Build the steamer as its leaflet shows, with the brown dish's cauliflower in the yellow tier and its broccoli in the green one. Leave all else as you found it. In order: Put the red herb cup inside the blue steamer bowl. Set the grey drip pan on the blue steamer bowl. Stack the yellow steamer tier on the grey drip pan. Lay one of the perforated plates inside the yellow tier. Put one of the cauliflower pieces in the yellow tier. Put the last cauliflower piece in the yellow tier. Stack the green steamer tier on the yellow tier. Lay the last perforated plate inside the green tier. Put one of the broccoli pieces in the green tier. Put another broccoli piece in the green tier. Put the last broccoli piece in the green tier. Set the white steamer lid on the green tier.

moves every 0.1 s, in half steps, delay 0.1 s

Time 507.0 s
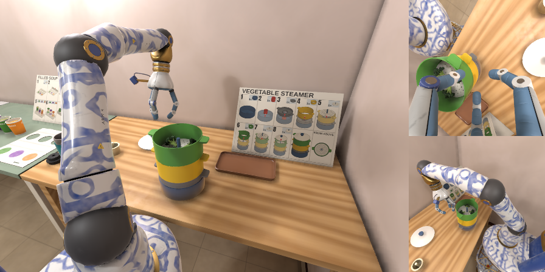C531 R458573419492596473518528594050t500467646i529517647m471516646e440516358

R452538594519496498500
R452540591520496500500
R452542591522496498500
R454546590520496497500
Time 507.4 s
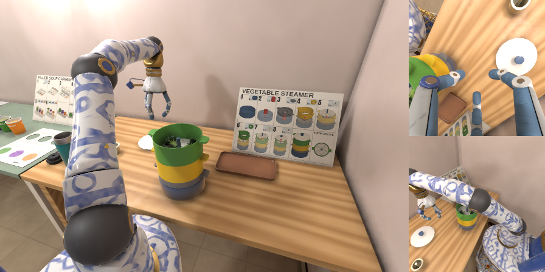C531 R447581440494599486515515598050t500467646i529517647m471516646e439527369

R455554589519496498500
R459560583519496498500
R463570572520496497500
R467576562519496498500
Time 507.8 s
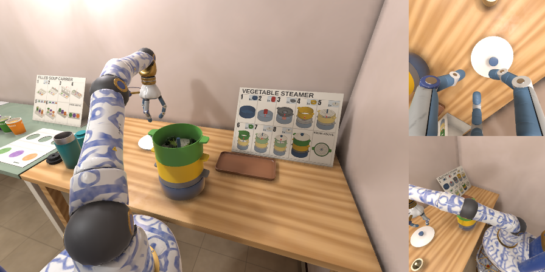C531 R438595458497600498512502599050t500467646i529517647m471516646e438542378

R477570546517496499500
R488562530514498499500
R494544512509498498500
R498528504506498498500
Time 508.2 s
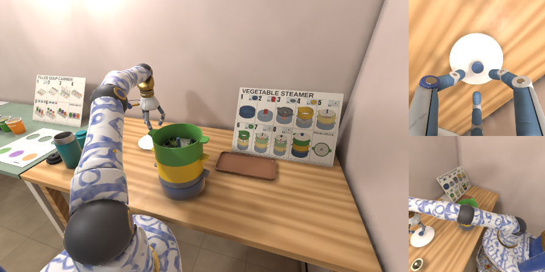C531 R434608465499600507509493599050t500467646i529517647m471516646e435546379

R501514502e484496492
hold
hold
hold
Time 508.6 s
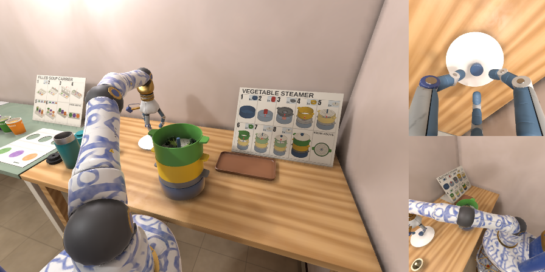C531 R434609465499600509509491599050t500467646i529517647m471516646e433546378

R496508501501500502500
R491520502
R490534500
R492542499t500503500i497498500m502499500
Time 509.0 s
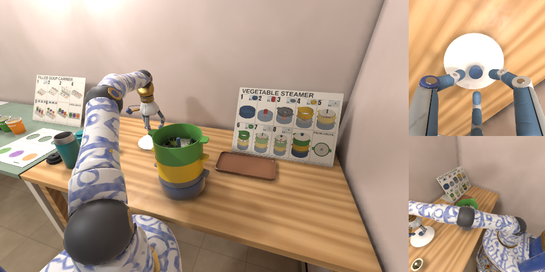C531 R433614465498600509509491599050t500467646i529517647m471516646e432547378

R496536501t500508500i493496500m507496500
R500522500t500512500i489494500m510494500
Rt500512500i489494500m510494500
R500502500t500511500i489494500m510494500
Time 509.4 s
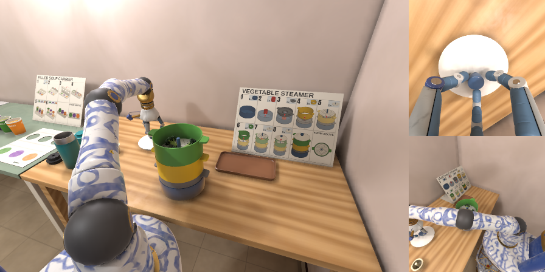C531 R432619465498600509509491599030t500478647i520512647m480512647e431548379

Rt500502499i496498498m503498498
Rt500508494i488493492m512493492
Rt500515491i480488486m520488486
Rt500516491i480488486m521488487
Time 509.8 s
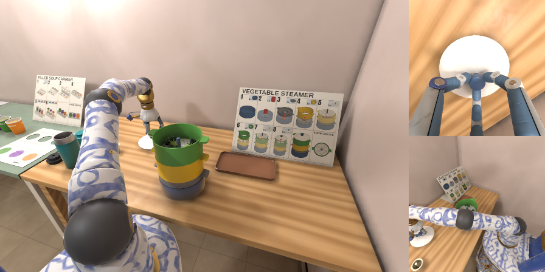C531 R432620465498600509509491599025t500479645i518510646m482510645e431548379

Ri480489488m520490488
Ri481489488
hold
hold
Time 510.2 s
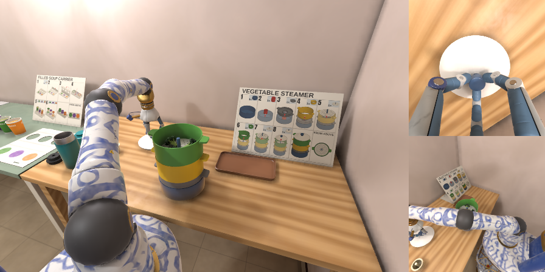C531 R432619465498600509509491599025t500480645i518510645m482510645e431548379

R500486500
R502472499
R503450498
R502428496
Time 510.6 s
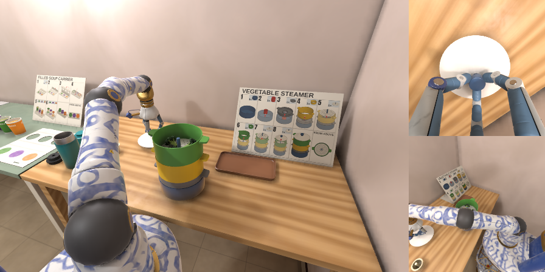C531 R433613465498600509509491599025t500480645i518510645m482510645e432546378

R505410491
R510400484
R514400476
R518402468500500500500
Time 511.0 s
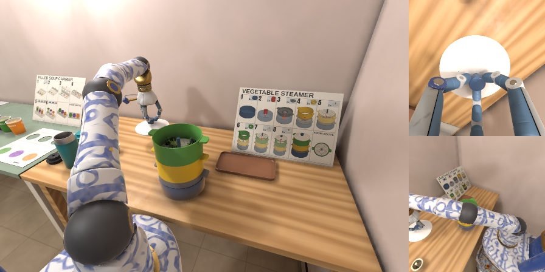C531 R435593462498600510509490599025t500480645i518510645m482510645e435538375

R525408457e499444463
R532414450e499442453
R537422440e501436446
R541432432
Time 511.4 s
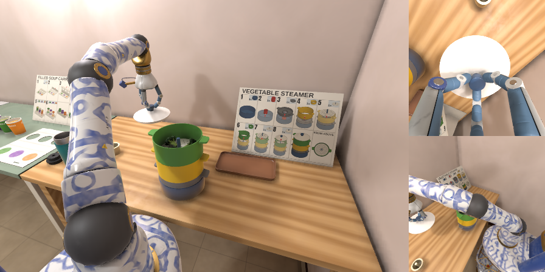C531 R441574451498599510509490599025t500480645i518510645m482510645e435524364

R545444424
R549454421m519489489
R551464416
R553472412499500498500
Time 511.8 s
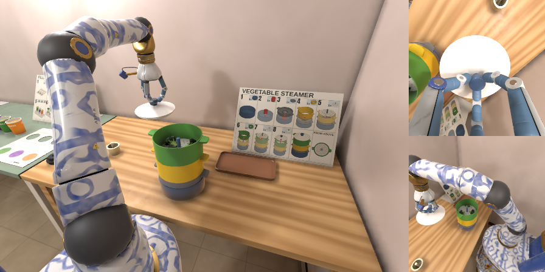C531 R452563434498599510509490599025t500480645i518510645m482510645e437509348

R553476412
R553478412
R553478412
R555480411
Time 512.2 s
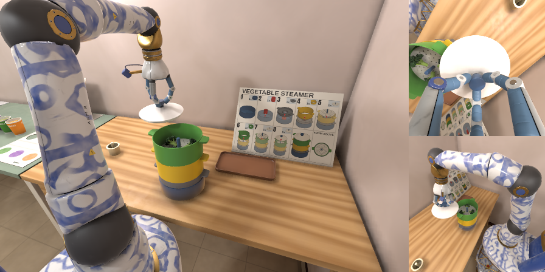C531 R464559414498599511509490599025t500480645i518510645m482510645e446499328

R553486415
R549494421
R539508436
R528520455
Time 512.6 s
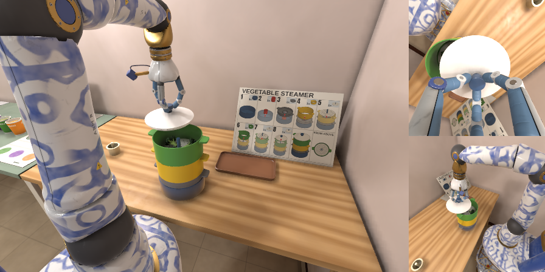C531 R474558397498599511509490599025t500480645i518510645m482510645e460495311

R514522476
R505516491
R502508499
R502504499
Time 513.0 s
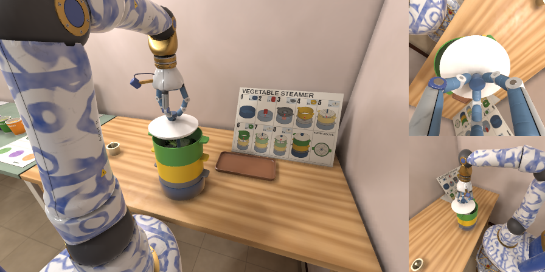C531 R476562394498599510509490599025t500480645i518510645m482510645e463495308

hold
hold
hold
R504500492
R509502485
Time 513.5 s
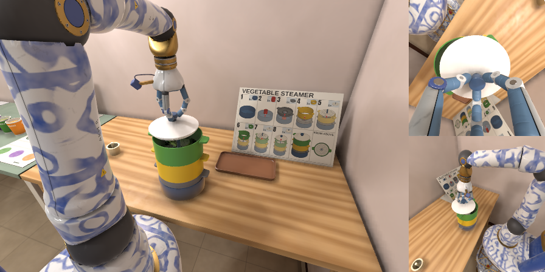C531 R476562394498600510509490599025t500480645i518510645m482510645e464495307

R516508478e529504475
R516514475
R512518483
R503520495
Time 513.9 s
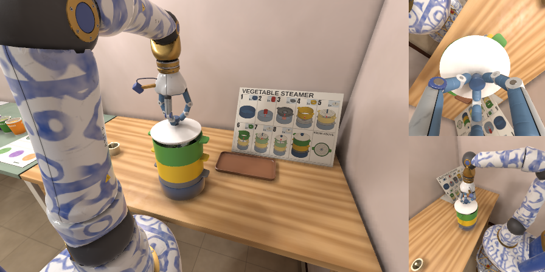C531 R480565389498599510509490599025t500480645i518510645m482510645e469496302

R500518500
R500512500
hold
hold
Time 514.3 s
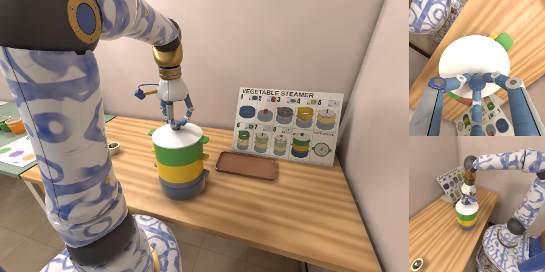C531 R480568389498599510509490599025t500480645i518510645m482510645e469496303

Rt500511495i485491492m514491492
R500502500t500504499i495497498m505497498
Rt500499500i501500500m499500500
Rt500499500i501500500m499500500
Rt500498500i501501500m499501500
Rt500498500i501501500m499501500
Rt500494500i505503500m495503500
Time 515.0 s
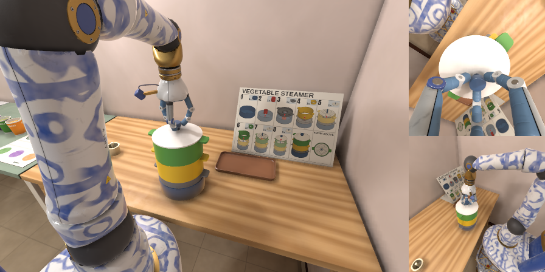C531 R480568389498600510509490599030t500478645i520512646m480512645e469496303

R500498500t500490501i510505501m491505501
R500488500t500491501i508504501
R500476500t500494501
R500458497
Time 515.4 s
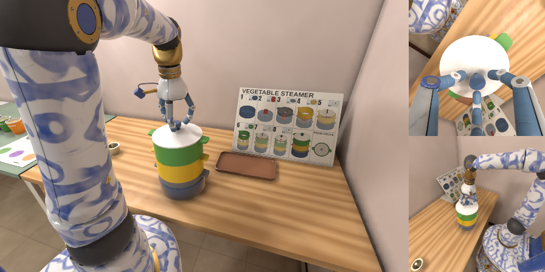C531 R480565389498599510509490599049t500468646i528516646m472516646e469496302

R498444491t500496500i503502500m497502500
R492444473t500491500i508505500m492504500
R489450457t500486500i512507500m488507500
R490458455t500483500i515509500m485509500
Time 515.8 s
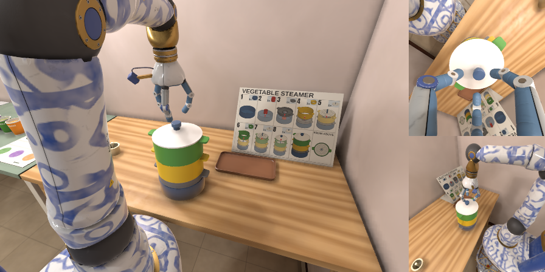C531 R478553383498599510509490599065t500459646i535520647m465520646e473497296

R489470460t500483500i515509500m485509500
R492482473
R495490484
R497496492
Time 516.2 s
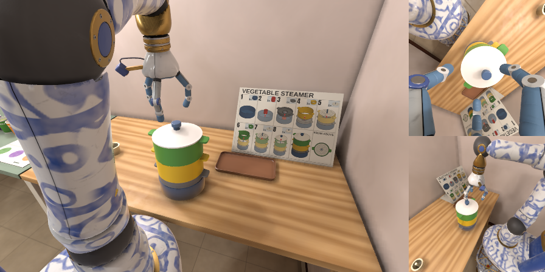C531 R476549377498599510509490599098t500443646i549529647m451528646e477499290

R500498497500500500500
hold
hold
hold
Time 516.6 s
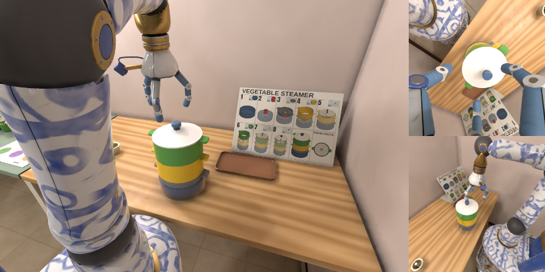C531 R476548376498599510509490599099t500442646i550529647m451529646e477499290

hold
hold
hold
hold
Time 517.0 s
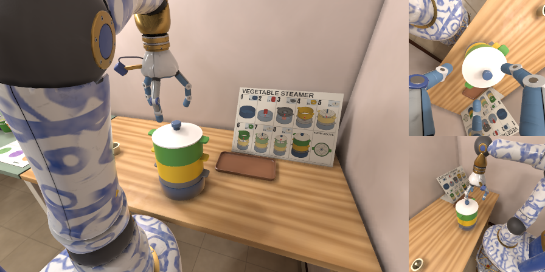C531 R476548376498599510509490599099t500442646i550529647m451529646e477499290

hold
hold
hold
hold
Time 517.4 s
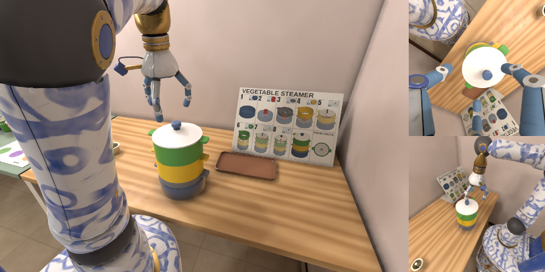C531 R476548376498599510509490599099t500442646i550529647m451529646e477499290

done
